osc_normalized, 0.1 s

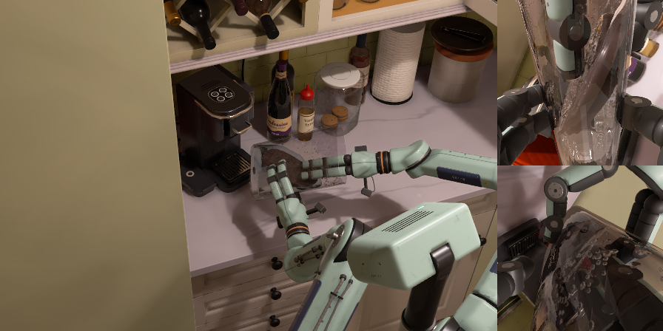R 679 -200 193, 49 83 -26, -47 51 72, 50, tips 0 -62 177, 15 18 191, -15 4 188. L 710 -137 167, 96 -26 10, -3 -47 -88, 62, tips 0 44 176, 15 -41 179, -15 -40 178. Camera -493 481 1493, 67 -28 -69, -39 -92 0

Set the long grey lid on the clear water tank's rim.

[0.000, -0.004, -0.008, -0.012, -0.003, 0.000, 0.35, 0.000, 0.000, 0.000, 0.000, 0.000, 0.000, 0.000, 0.000, 0.000, 0.000, 0.000, 0.000, 0.000, 0.000, 0.000, 0.38, 0.000, 0.000, 0.000, 0.000, 0.000, 0.000, 0.000, 0.000, 0.000]
